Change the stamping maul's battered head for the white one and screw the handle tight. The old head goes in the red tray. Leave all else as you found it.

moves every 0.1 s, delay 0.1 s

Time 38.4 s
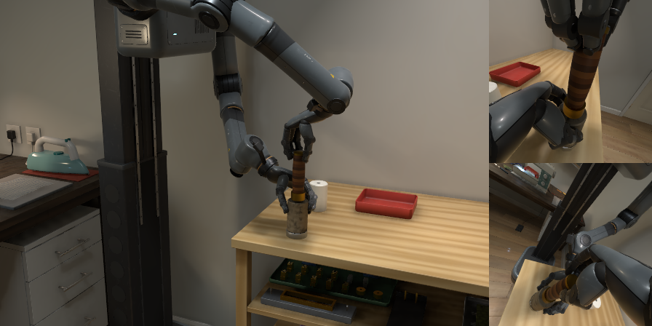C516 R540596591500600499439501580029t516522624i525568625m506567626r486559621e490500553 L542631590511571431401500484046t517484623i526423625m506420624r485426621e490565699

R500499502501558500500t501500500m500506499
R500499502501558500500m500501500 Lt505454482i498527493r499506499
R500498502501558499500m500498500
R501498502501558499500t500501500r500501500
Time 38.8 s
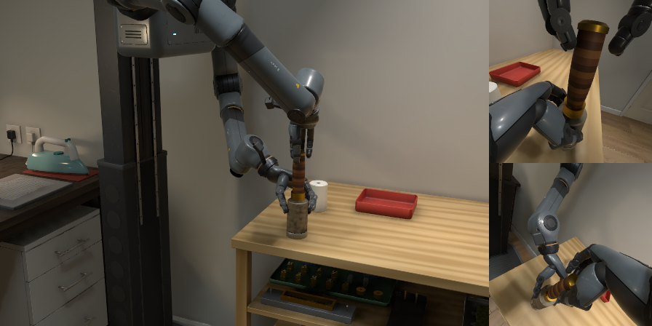C516 R540596591499600499520501598037t517520624i526572625m506575625r485572621e475496538 L542631590511571431401500484046t517484623i526423625m506420624r485426621e490565699

R501498502501558499500
R502498502501558499500e514467511
R503499501501558499500
R502500499500558499500e513501510
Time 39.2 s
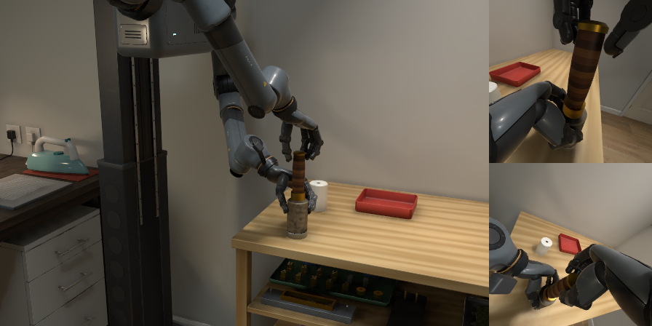C516 R540596592500600500587500549035t517521624i526572625m506573625r485573621e474484537 L542631590511571431401500484046t517484623i526422625m506420624r485426621e490566699

R500500498499558500500e506522502
R497501496499558501500
R498501497499557501500e519525517
R500501499499557500500
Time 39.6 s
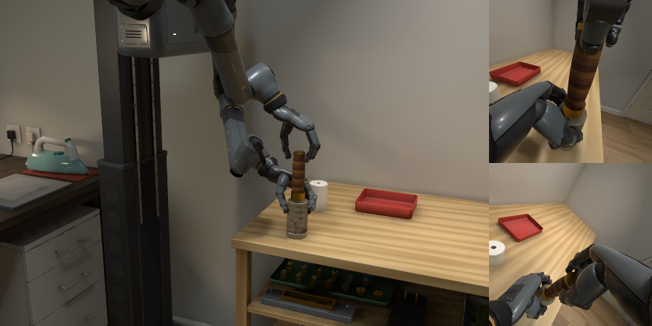C516 R540595591500600501594500465035t517521624i526572625m506573625r485573621e479489540 L542631590511571431401500484046t517484623i526422625m506420624r485426621e490565699

R501500500499557500500e520527524
R500500499499557501500
R499500498499557501500e514528525
R499500498499557501500
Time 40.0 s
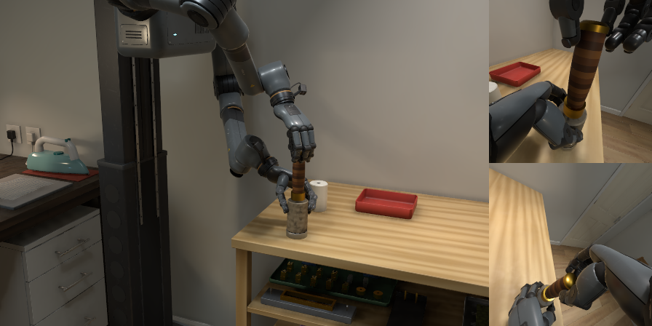C516 R541595591500600501536501407035t517521624i526572625m506573625r485573621e487501550 L542631590511571431401500484046t517484623i526422625m506420624r485426621e490565699

R499499499499549501500
R499499501500537500500e495537513
R499499500500522500500e488539507
R498501498499509501500 Li498527493r499505499
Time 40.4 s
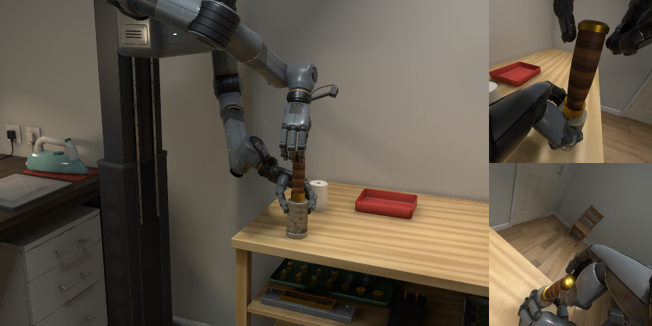C516 R541595591501600501466501406035t517521624i526572625m506573625r485573621e488514557 L542631590511571431401500484046t517484623i526422625m506420624r485426621e490565699

hold
hold
R500500501500499500500i500499500m500499500r500499500
R499500501500498500500i500495500m500495500r500496500
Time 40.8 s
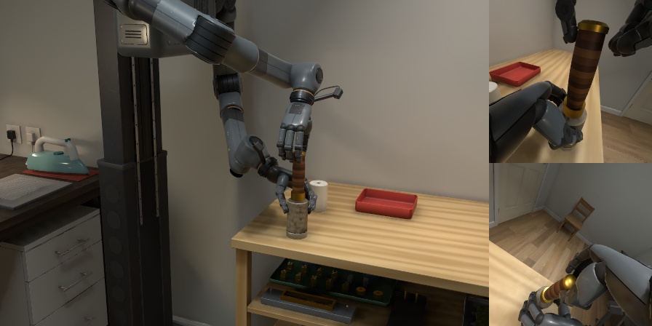C516 R540595590500600500459500409035t517521624i526572625m506573625r485573621e486520559 L542631590511571431401500484046t517484623i526422625m506420624r485426621e490565699

R499500501500498500500
R500500500500497500500i500495500m500495500r500496500
R500500500500495500500i500495500m500495500r500496500
R500500500500492500500i500495500m500495500r500496500
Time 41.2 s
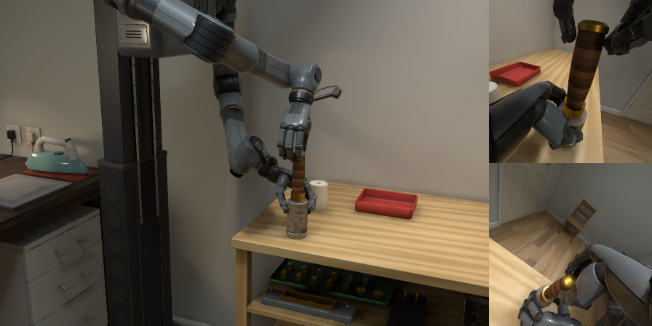C516 R540595591500600500462500408031t517521624i525568625m506568625r485569621e486519558 L542631590511571431401500484046t517484623i526422625m506420624r485426621e490565699

R500500501500483500500i500495500m500495500r500496500
R500500501500473500500i500499500m500495500r500496500
R499500501500461500500m500495500r500496500
R499500501500452500500m500495500r500496500e492475476
